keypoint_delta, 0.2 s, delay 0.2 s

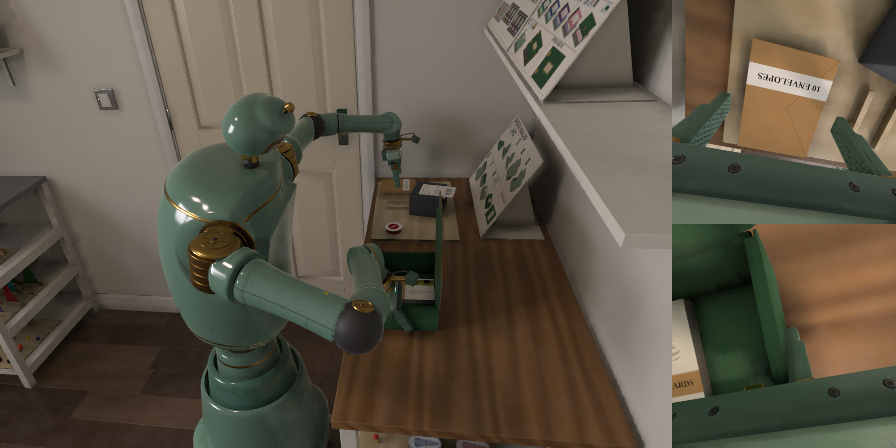R 120 826 896, 47 88 -7, -15 0 -99, 9. L 179 782 1645, 13 99 -2, -14 0 -99, 109. Base. Camera 845, -4 51 86, 100 7 0

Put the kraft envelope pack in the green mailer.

R499504500501499490504499507 L500525499500500501500500501 B500500500
